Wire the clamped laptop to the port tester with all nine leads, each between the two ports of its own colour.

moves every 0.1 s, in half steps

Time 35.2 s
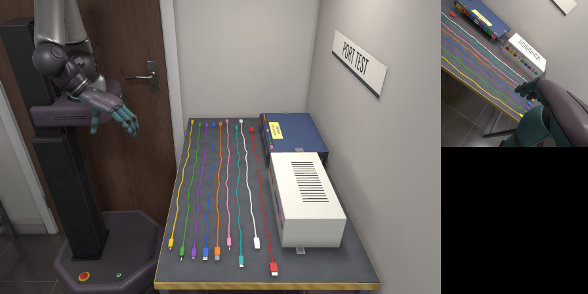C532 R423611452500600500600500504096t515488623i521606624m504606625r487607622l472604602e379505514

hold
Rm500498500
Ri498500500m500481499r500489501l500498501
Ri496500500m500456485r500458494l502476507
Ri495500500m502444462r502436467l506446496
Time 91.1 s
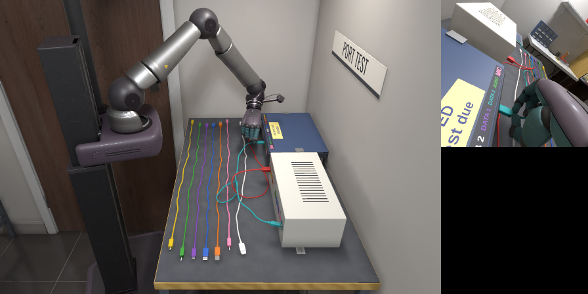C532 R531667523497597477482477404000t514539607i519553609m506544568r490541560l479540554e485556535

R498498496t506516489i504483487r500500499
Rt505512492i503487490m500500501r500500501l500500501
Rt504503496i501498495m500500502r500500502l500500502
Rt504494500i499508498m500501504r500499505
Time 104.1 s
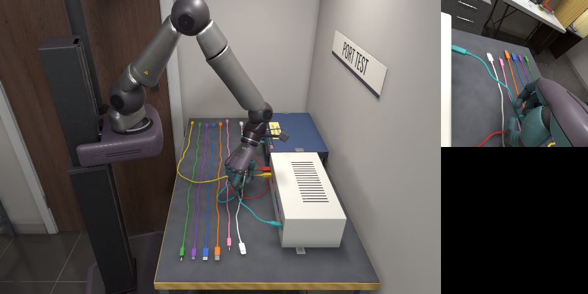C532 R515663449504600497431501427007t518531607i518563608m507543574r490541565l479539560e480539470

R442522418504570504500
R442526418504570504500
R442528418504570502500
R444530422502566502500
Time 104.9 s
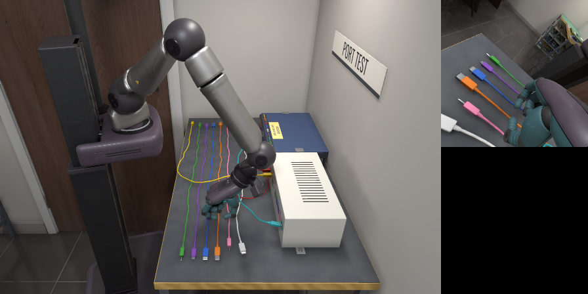C532 R497672424500600500400500494007t518531607i518563608m507543574r490541565l479539560e477549448

R487504485
hold
R498500500
hold
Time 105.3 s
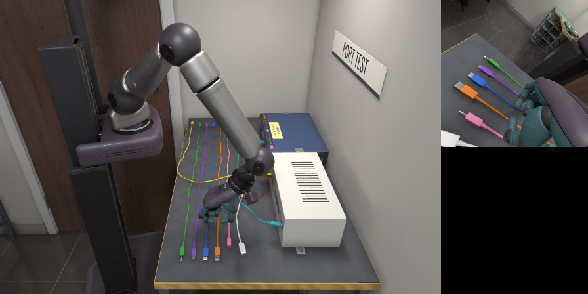C532 R496673422500600501400500500007t518531607i518563608m507543574r490541565l479539560e475550445

hold
R499512486e497516482
R500526474498502500500e495530466
R500538470e499540462
R500540472
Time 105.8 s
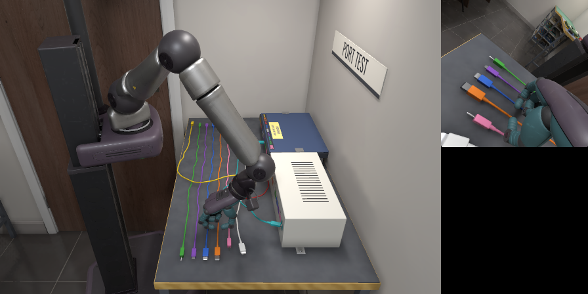C532 R496676418500600500400500500007t518531607i518563608m507543574r490541565l479539560e475555440

R498528470
R497514464
R497502460
R499500458
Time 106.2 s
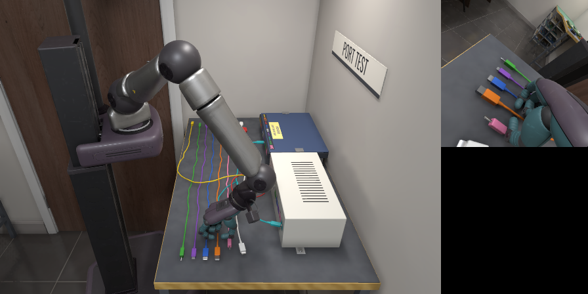C532 R496680412500600500400500500006t516532606i518563608m507543574r490541565l479539560e475559437

R499502460
R497502462t502499500
hold
R497502488t502499500
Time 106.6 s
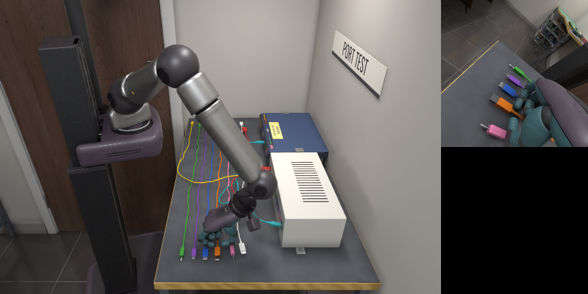C532 R496680406500600500400500500007t517531606i518563608m507543574r490541565l479539560e474561435

hold
Ri500499500
hold
Rt502500501
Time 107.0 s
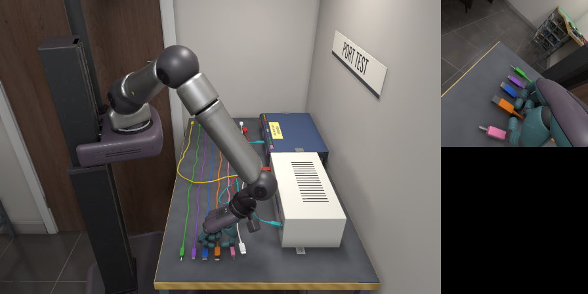C532 R496680406500600500400500500007t517531606i518563608m507543574r490541565l479539560e474561435

R498504500
R498506500t501503501i500496500
R498508500t500505500i500495500
Ri501495500
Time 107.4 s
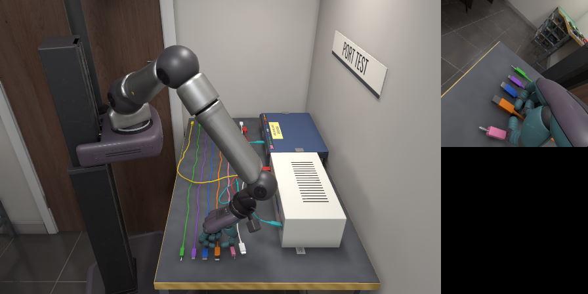C532 R496680406500600500400500500004t517533607i518560608m507543574r490541565l479539560e474561435

Ri501495500
Ri500495500
Rt501503500i500495500
Rt501498500i500495500
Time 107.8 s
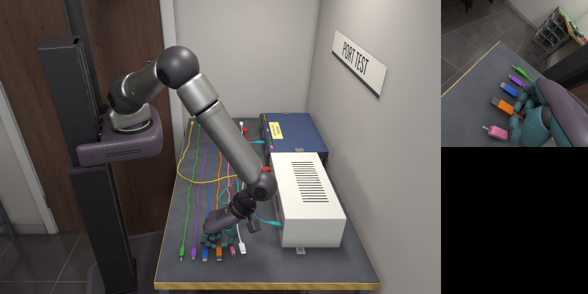C532 R496680406500600500400500500000t516536607i519554608m507543574r490541565l479539560e474561435

Rt501499499i500499499
Rt502504497i501495497m500500499r500500499l500500499
Rt502509496i502492495m500500497r500500497l500500497
Rt502511495i502490494l501500497
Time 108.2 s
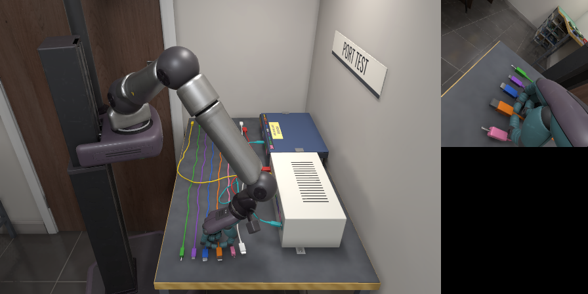C532 R496681406500600500400500500000t517536605i520552607m507543572r490541564l479539559e474561434

R500488502m500500497r500500497
R500474502500498500500t502510495m500500497r500500497l501501497
R503458514500490500500m500500497
R506450530500480500500m500500497r499500497
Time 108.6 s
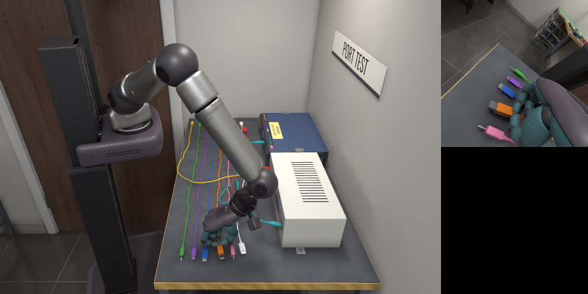C532 R496677406500600500400500499000t517537605i520552607m507544569r491541561l479540555e473559436

R514450553498464502500i501490494m500500497r499500497l500500498
R522456571498450502500
R529460584496440502500m500500497r500501498l500500498
R529462590496434502500
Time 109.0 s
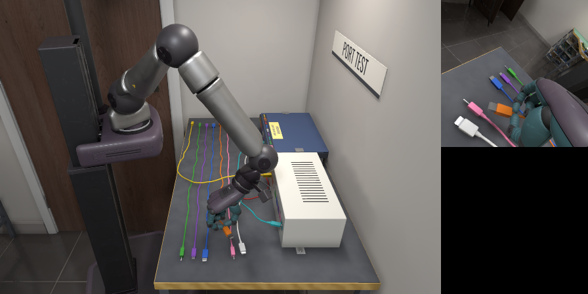C532 R500669416499600499404499472000t517537605i521551607m507544565r490541558l479540553e474549444

R531466592496432500500
R529470594496432500500t502510495m500501499r500501499l500501499
R529478594498432500500
R529484594498432500500
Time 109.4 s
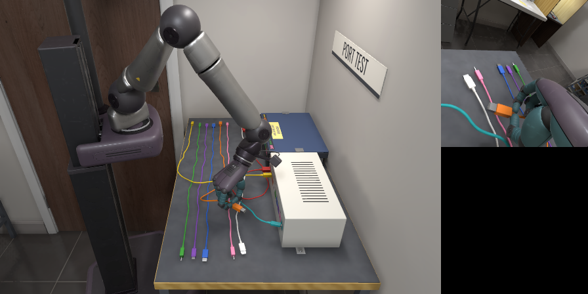C532 R506664433500600496423497436000t517537605i521552607m507544563r490542557l478541552e475541456

R531492592498432500500m500501499r500501499l500501499
R531498592496432498500
R531504590496432498500
R531506588498434498500
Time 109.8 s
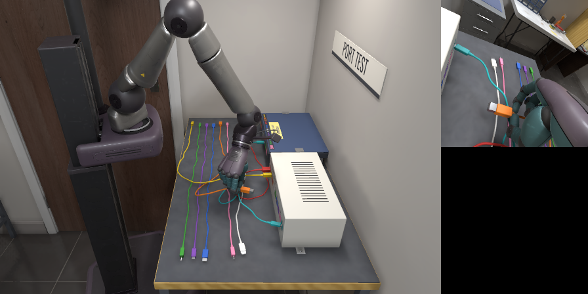C532 R511664449502600494456496410000t517537605i521552607m507545562r490543556l478542551e477538465

R534508576498442498500
R539510561498454498500
R545514541500470498500
R546516523500484498500
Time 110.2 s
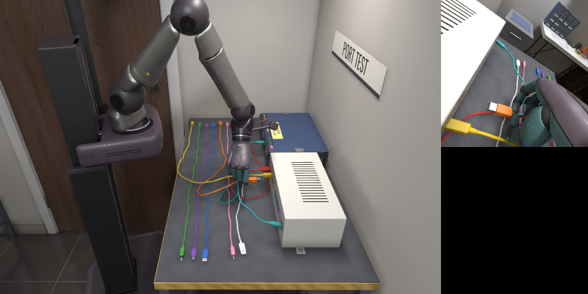C532 R517665459504600494483495402000t517537605i521552607m507545562r490543556l478542551e480539471

R535512507
hold
hold
hold
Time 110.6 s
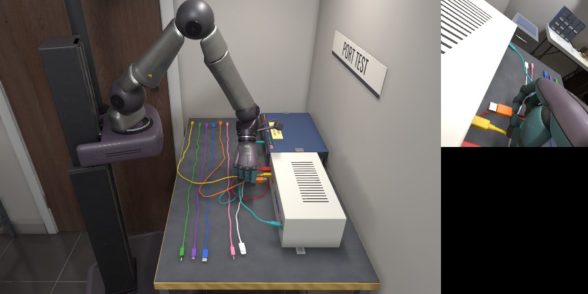C532 R523667461505600494487495401000t517537605i521552607m507545562r490543556l478542551e483541471

R502500498502506500500
R508502497502512498500
R512502497502516498500
R514500499502516498500
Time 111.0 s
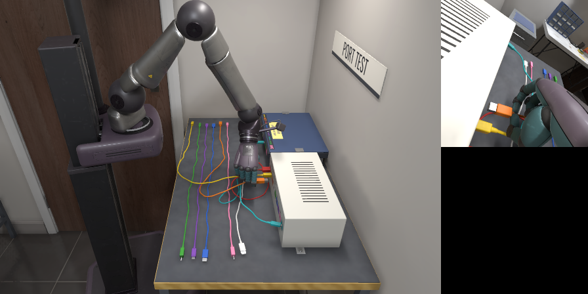C532 R524668461505600495482496402000t517537605i521552607m507545562r490543556l478542551e483542471

R514500499502512498500
R512500499
R512500499
R512498499
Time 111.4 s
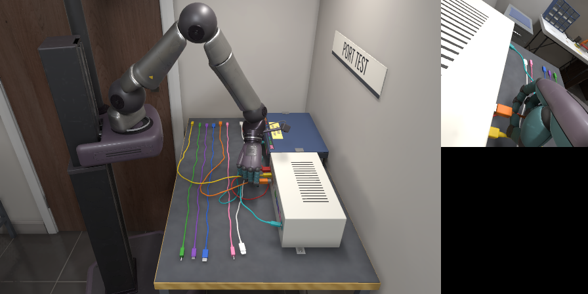C532 R527668461506600495477497403000t517537605i521552607m507545562r490543556l478542551e484543470

hold
hold
R500500500
hold
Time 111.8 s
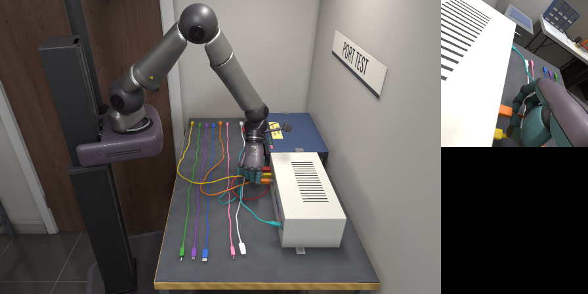C532 R528668461506600495477497403000t517537605i521552607m507545562r490543556l478542551e485544470

hold
R504498502t502513493i501488492m500500501
R510498503t504521487i503481486r500500501l501500501
R516498503t505524484i504478482
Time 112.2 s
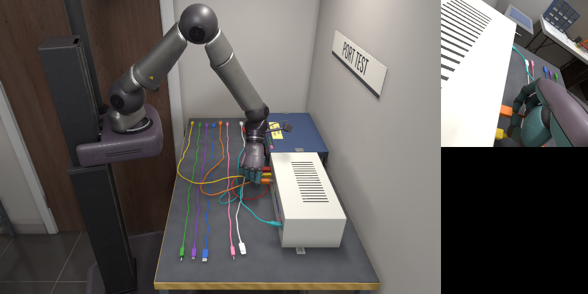C532 R528668461506600495477497403000t516538605i520552607m507545563r490543556l478542551e485544470

R522498502t505524483i505478481r499500500
R526498502i506477481l500500499
R524500502t506523483m500500499
R522500502
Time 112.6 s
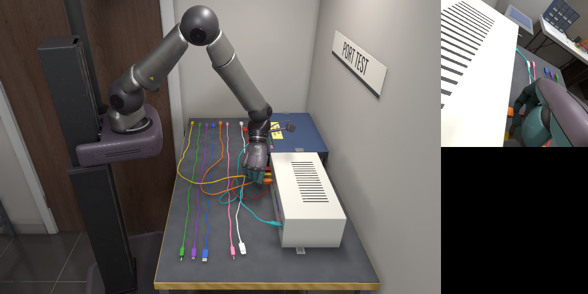C532 R531668460506600495476497403000t514540605i519552607m507545563r490543556l478542551e486545470

R518498503t508523483
Rt507521485i505478483
Rt507519487i505480485m500500501l500500501
Rt507516489i504482487r500500501
R512498503t506514492i503484490m500499502l501499502
R504498502t506511494i503487492m500499503r500499502
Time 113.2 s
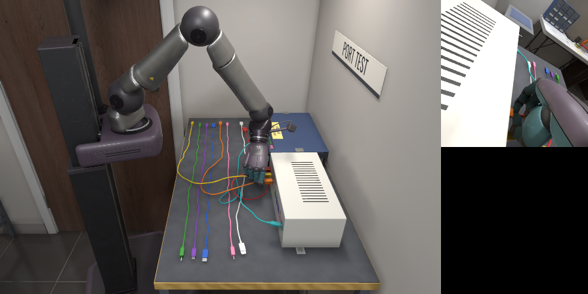C532 R531667460506600495476497403000t513540606i519552608m507545563r490542557l478542552e486545470

R496500502t505509495i502488493m500500502
Rt505505496i501493495m500499503r500499502l501500502
R498500502t504497500i500503498m500498504r501498503l500500503
Rt504492500i499510499m499499508r500499506l500499503
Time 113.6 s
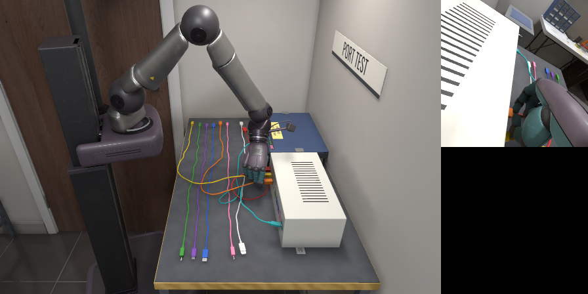C532 R531667460506600495476497403000t514539606i519553608m507543567r490541559l479541554e486545470

Rt504491501i499511500
Rt505491502i499509501r500500504l500500502
R502498504t505491502i500503501l500500502
R494482502t506491502m500500501r500500502
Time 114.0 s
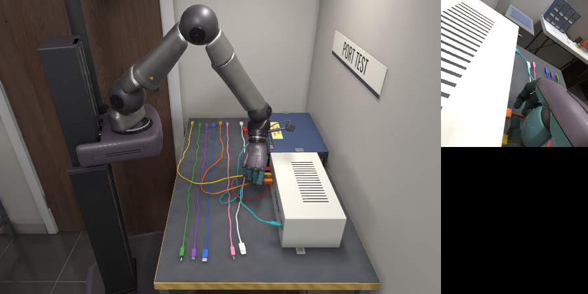C532 R530667460506600496477497403003t515535605i518563608m506543574r490540565l478540557e485544470

R484464499500506500500i500499500
R470464478500520502500t505493501l501500501
R458478453500536504500t499500500
R452492429502550504500t498504500
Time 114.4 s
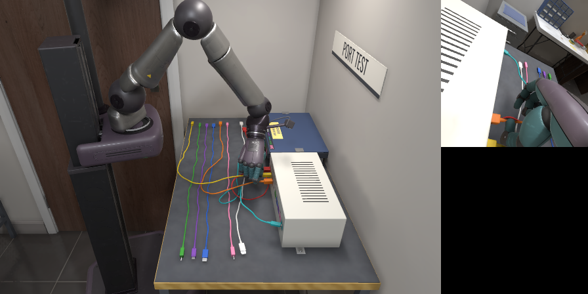C532 R527662457505600495468497405011t521527607i518563608m506543574r490540566l479540558e481541469

R449500416502562504500t497504500l500499501
R447506408504568504500
R449510406504570502500t499501499
R454518403504570502500
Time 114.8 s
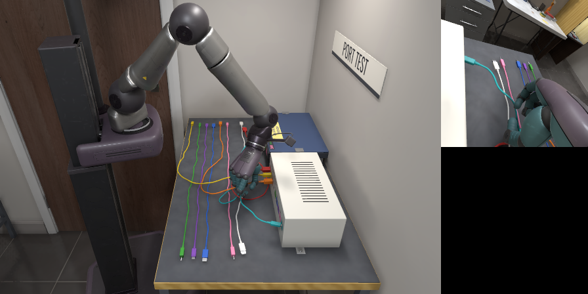C532 R518663442502600496434498425007t518531607i518563608m506543574r490540566l478539559e479543461

R461524405504570502500
R467530406504568502500
R471532410504566500500
R476532422504558500500
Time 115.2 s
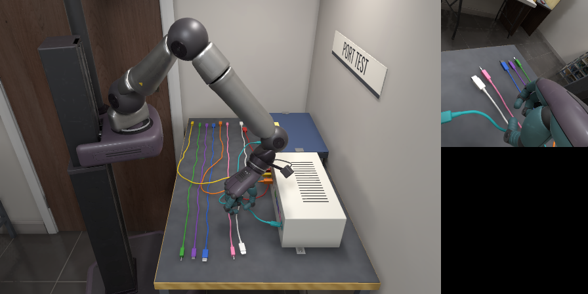C532 R512667427500600498411499454007t518531606i518563608m506543574r490540566l478539559e479550450

R481528433502550500500
R486520451502536500500
R489512467500524500500
R493506483500514500500
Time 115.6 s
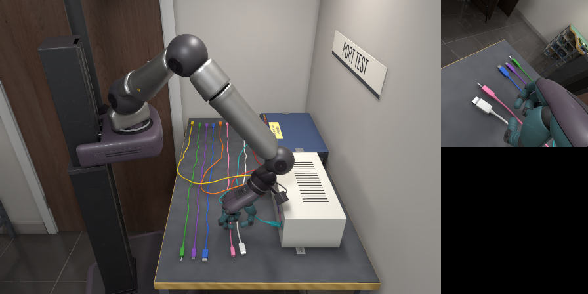C532 R509672416499600500402500482007t518531606i518563608m506543574r490540566l478539559e479557442

hold
hold
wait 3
R498498502
R498498504
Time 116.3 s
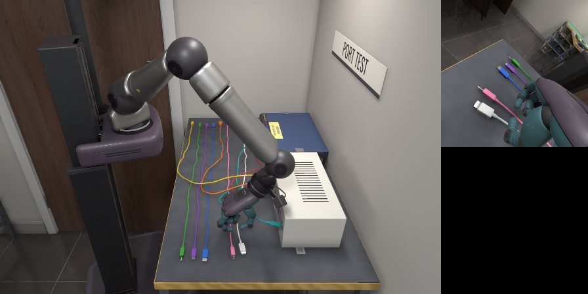C532 R509672415499600500401499485007t518531606i518563608m506543574r490540566l478539559e479558442

hold
hold
hold
R503508492
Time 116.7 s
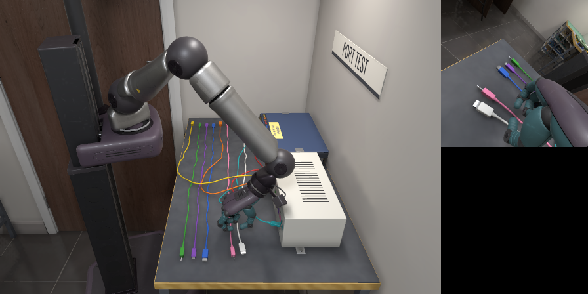C532 R509672415499600500401499485007t518531606i518563608m506543574r490540566l478539559e479558442

R509518481500500498500
R512528475
R514534475
R509532483500498498500
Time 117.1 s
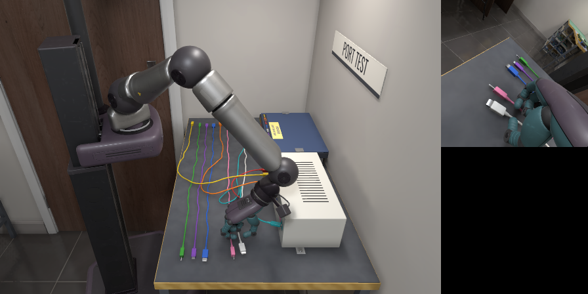C532 R511678411500600500401500485007t518531606i518563608m506543574r490540566l478539559e481562440

R503528492
R500516498
hold
hold
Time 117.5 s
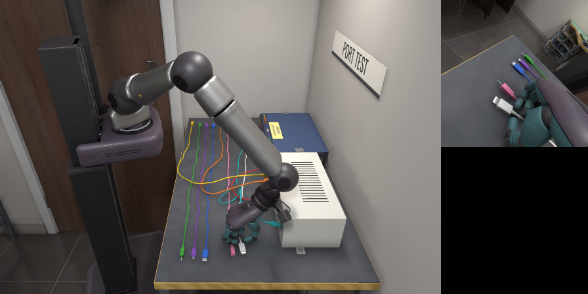C532 R512680410500600500401500484007t518531606i518563608m506543574r490540566l478539559e482565439

hold
R498500500
R500500498t500504500i500495500
hold
Rt500504500i501495500
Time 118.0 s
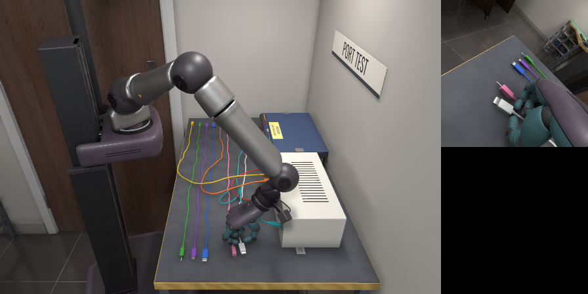C532 R512680410500600500401500484003t518534606i518560608m506543574r490540566l478539559e482565439

Ri501494499
Rt500502500
Ri501495500
Rt500497500i500495500
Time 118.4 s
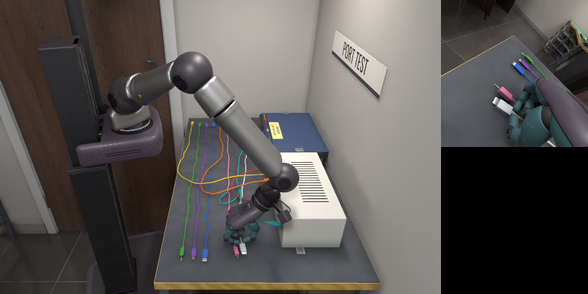C532 R512680410500600500401500484000t518536606i519557608m506543574r490540566l478539559e482566439

Ri500495500
Ri501494499
hold
Ri501495498
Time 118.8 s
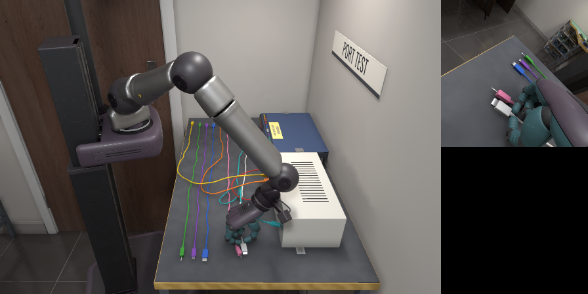C532 R512680410500600500401500484000t517533606i519552608m506543574r490540566l478539559e482565439

Ri500495498
Rt500503499i500497498
Rt501507497i501495496m500500497r500500497l501500498
Rt501511495i502491494
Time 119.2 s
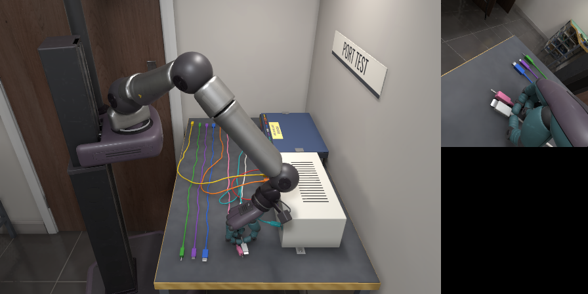C532 R512680410500600500401500484000t518535605i519550607m506543573r490540565l479539558e482566439

Rm500500497r500500497l501501497
R498498500t501510496m500500497r500500497
R498488494t501511495i502490494m500500497r500500497l501500498
R497474488500498500500m500500497r500500497l500500498
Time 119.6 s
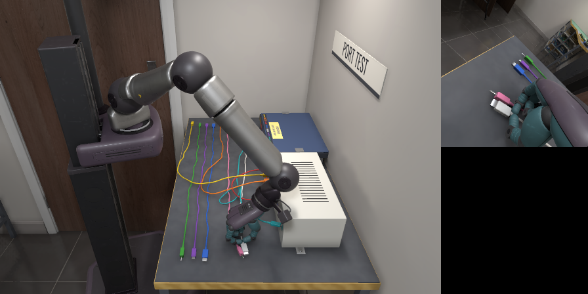C532 R512680409501600500401501484000t518536606i519550607m506543569r490540562l479540555e482565439

R500462496500490500500i502489493m500500497r500500497l500500498
R501456512500476500500m500500497l500500498
R501454542498460500500m500500497r500501497l500501498
R503452564496446500500
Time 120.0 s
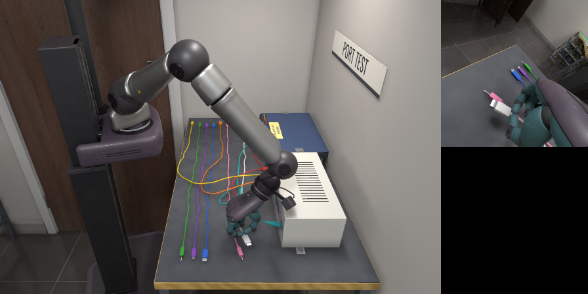C532 R512673411500600500404500472000t518536606i520550608m506543566r490540559l479540553e480559442

R506452580496438500500t501512494m500501498l500501498
R507454586496432500500
R507460590498430500500m500501498r500501499l500501499
R505468592498428500500
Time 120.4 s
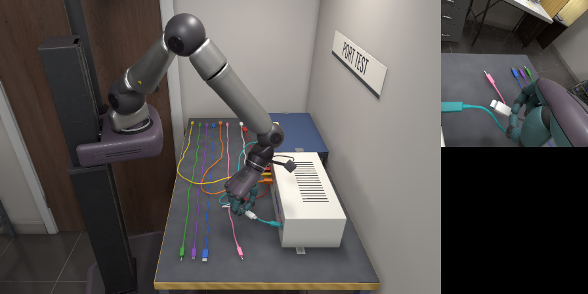C532 R514666425501600498422499437000t518536606i520550608m506544564r490541557l478541551e478547452

R505480590498428500500
R507488590496430500500r499501499
R507496588496430498500
R509502586498432498500
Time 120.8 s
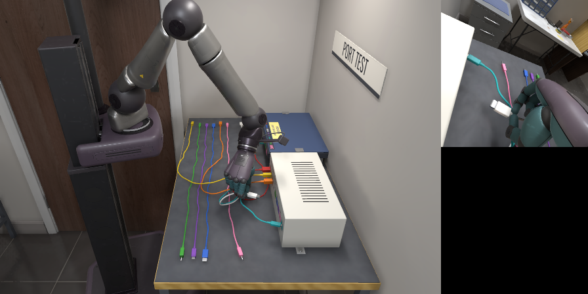C532 R516663442502600496461497408000t518536606i520550608m506545563r490542556l478542551e476539462

R516508575500440498500
R525512562500452498500
R535514539500468498500
R540516519
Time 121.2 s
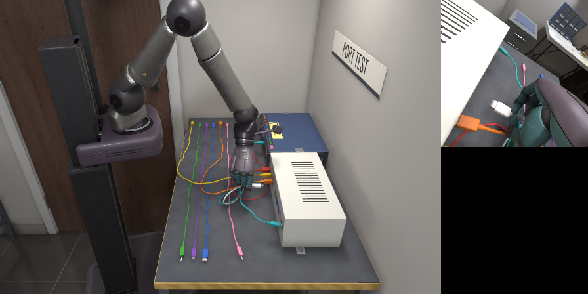C532 R521665453504600497487498401000t518536606i520550608m506545563r490542556l478542551e477538467

R531510506500494500500
hold
hold
hold
hold
